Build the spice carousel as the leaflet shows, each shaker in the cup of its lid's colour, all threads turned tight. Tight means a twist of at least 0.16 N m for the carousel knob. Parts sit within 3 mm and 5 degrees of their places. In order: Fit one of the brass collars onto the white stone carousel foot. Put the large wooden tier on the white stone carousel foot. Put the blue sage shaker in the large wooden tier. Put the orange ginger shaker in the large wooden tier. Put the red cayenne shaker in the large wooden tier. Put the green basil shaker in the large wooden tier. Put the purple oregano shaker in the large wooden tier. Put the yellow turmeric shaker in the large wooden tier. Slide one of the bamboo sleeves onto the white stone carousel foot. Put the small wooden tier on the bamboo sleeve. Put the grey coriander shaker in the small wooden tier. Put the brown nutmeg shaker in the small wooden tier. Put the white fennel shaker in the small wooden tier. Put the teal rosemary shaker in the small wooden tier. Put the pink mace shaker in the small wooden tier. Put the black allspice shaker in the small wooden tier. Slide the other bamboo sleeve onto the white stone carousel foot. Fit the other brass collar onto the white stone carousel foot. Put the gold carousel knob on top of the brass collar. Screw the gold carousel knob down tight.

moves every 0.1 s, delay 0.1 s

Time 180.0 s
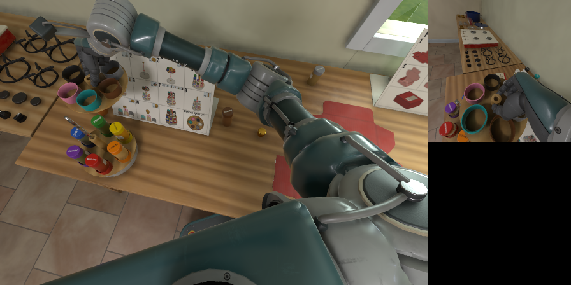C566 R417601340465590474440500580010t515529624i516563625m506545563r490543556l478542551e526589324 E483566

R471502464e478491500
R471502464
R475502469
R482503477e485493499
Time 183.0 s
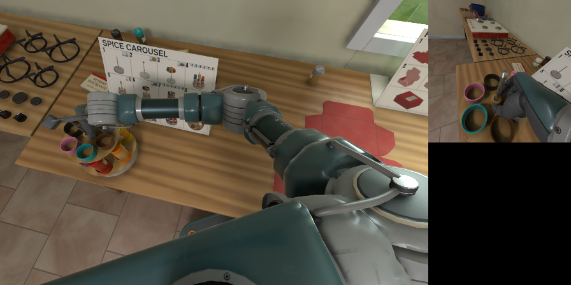C566 R401638320465590474440500580009t515530624i516563625m506545563r490543556l478542551e516598316 E483566

hold
R500499499
hold
Rt502513496i501488496
Rt501504499i500496499
Rt500499500i500501500
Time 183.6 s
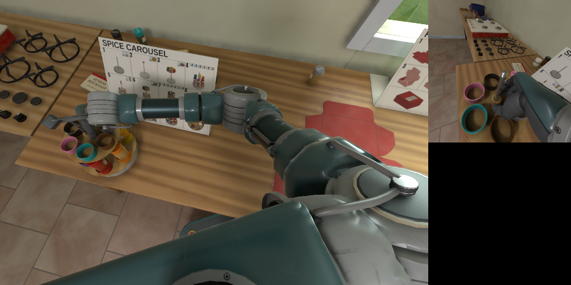C566 R401638320465590474440500580010t515530624i516563625m506545563r490543556l478542551e517598316 E483566

R500499499500501500500t500499500i501501500
Rt500498500i501501500
Rt500498500i500502500
R500499499t500495500i500505500m500500502r500499501l500499501
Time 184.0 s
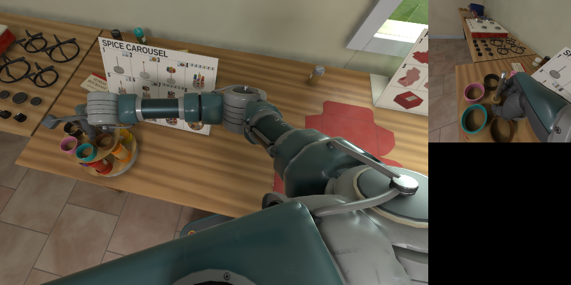C566 R401638320465590474441500581013t515528624i516566626m506545563r490543556l478542551e516599316 E483566

R500493499i499505500m500499506r500499502
R500487499m500500506r500498506l501498505
R500487499m500500506r500499504l501499504
R500491499m500500502r500497504
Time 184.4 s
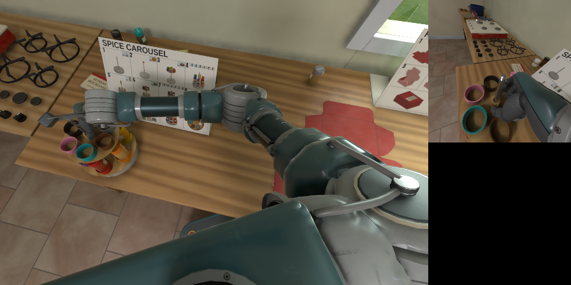C566 R401635320465590474441500580019t515523624i515571626m506544568r490542558l478540553e516597317 E483566

R500495499m500500502r500498504l500500502
Rm500500502
Rl500500502
Rm500500502r500501501l500500502
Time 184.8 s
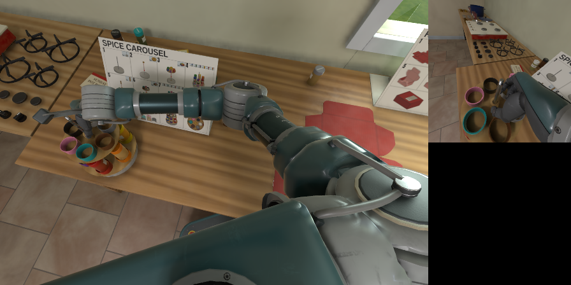C566 R401633321465590474441500581020t515523624i515571626m506544572r490539564l478540557e516596318 E483566

Rm500500502r500501501
Rr500501501l500500502
R500500498
Rm500500501r500500501
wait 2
R512495505500501500500t500495500i500505500
R526490511500502500500t500489500i500511500
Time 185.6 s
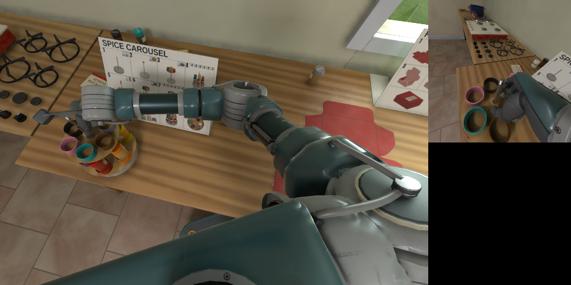C566 R401633320465590474441500581020t515523624i515571626m506544574r490540566l478540560e516596318 E483566

R540490515500505500500
R549495515501508499500t500493500e543503504
R554500513501509498500e547506500
R554503511501510498500
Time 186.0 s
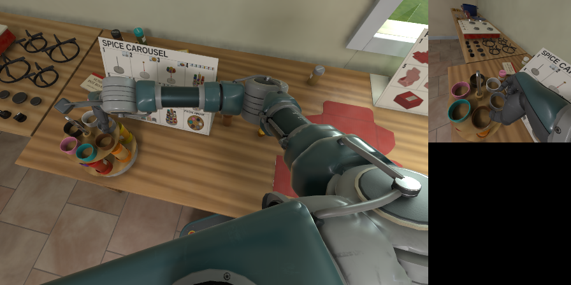C566 R416630326463590477447500585035t515512624i515582626m506544574r490540566l478540560e530596321 E483566

R554504510500511499500
R553504509500511499500
R554504509501511498500
R554503509501511498500
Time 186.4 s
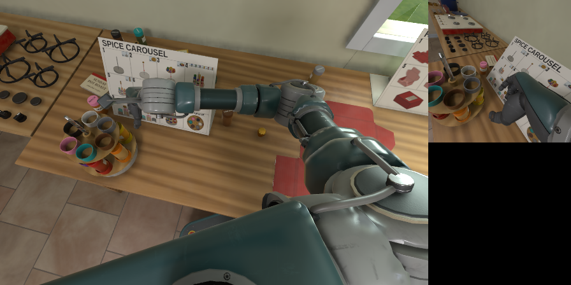C566 R439631332462591484461500592037t515511624i515582626m506544574r490540566l478540560e551598319 E483566

R554502509500511498500
R553502509500511498500
R553501510501511498500
R553501511500511498500
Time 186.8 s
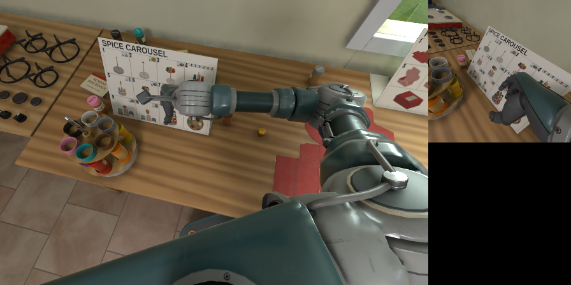C566 R462632337462592491476500597037t515511624i515582626m506544574r490540566l478540560e570595314 E483566

R553501512500511498500
R553502513500511497500
R552502514500511498500
R551502515500511498500
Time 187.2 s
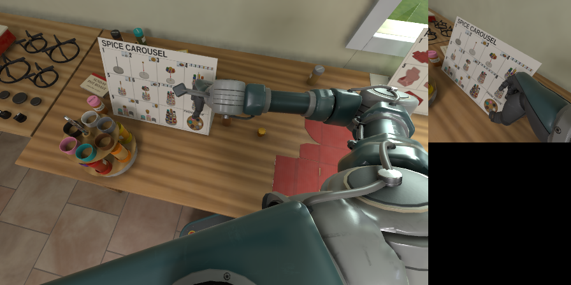C566 R485633343464593497492500600037t515511624i515582626m506544574r490540566l478540560e587588307 E483566

R551503517500512498500
R551504518500512498500
R550504520500512498500
R549505521500511497500
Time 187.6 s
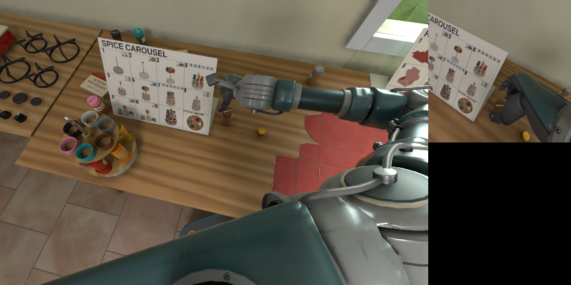C566 R507634350466594503510500600037t515511624i515582626m506544574r490540566l478540560e600579299 E483566

R548506523500511498500
R547507524500512498500
R547507526500512498500
R546507527500511498500
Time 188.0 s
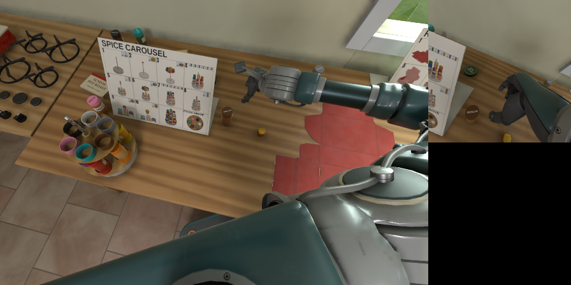C566 R528637361469595508526500596037t515511624i515582626m506544574r490540566l478540560e607571293 E483566

R546507527499511498500
R546507527499511498500
R546507527500512498500
R545508527500512498500
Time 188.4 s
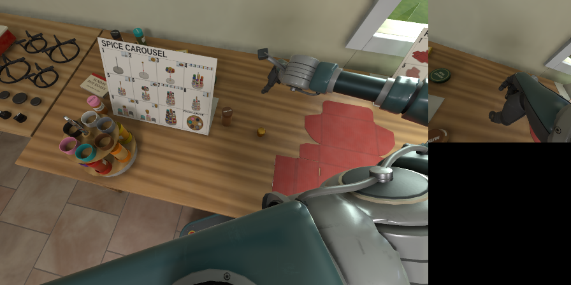C566 R548641373473596511542501591037t515511624i515582626m506544574r490540566l478540560e609568291 E483566

R546508526499511498500
R546507526499511498500
R547506526499512498500
R546505526500512498500
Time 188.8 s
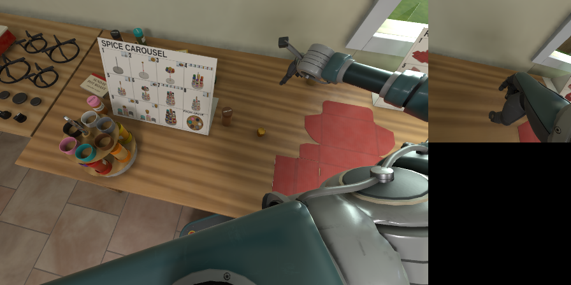C566 R568645385478597514556501583037t515511624i515582626m506544574r490540566l478540560e608569292 E483566

R546505526500511498500
R546505526499511498500
R546505526499512498500
R545506526499511498500
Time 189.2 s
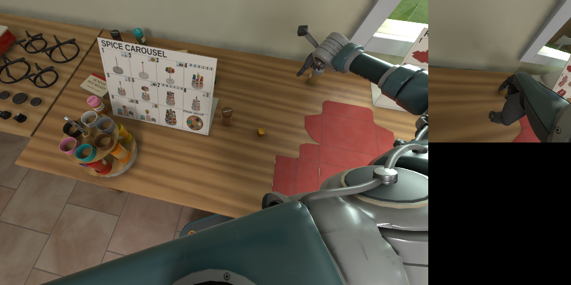C566 R588647397483597516569501572037t515511624i515582626m506544574r490540566l478540560e604572296 E483566

R538508521499509498500
R529509516500508499500
R516509509500505499500
R507508503
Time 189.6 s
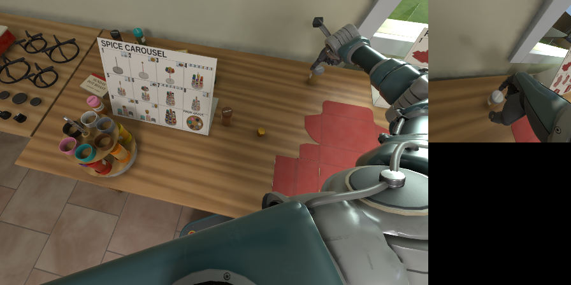C566 R605651407486598516579501562037t515511624i515582626m506544574r490540566l478540560e596577303 E483566

hold
R500501498
hold
hold
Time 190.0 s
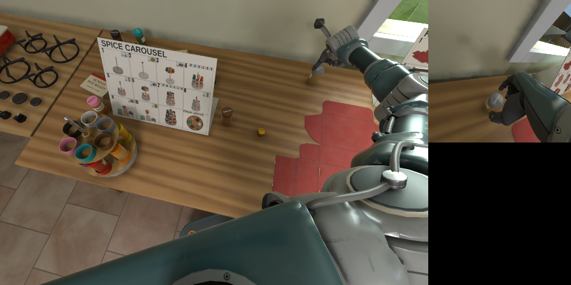C566 R607654408487598516580500561037t515511624i515582626m506544574r490540566l478540560e594579305 E483566

hold
hold
R498498498
R498497498
hold
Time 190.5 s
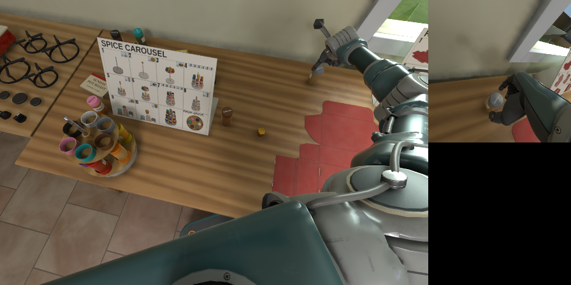C566 R607654408487598516580500561037t515511624i515582626m506544574r490540566l478540560e594579305 E483566

hold
hold
R505504500
R510510500t500504500i500498500
R509514500t500506500i500496500
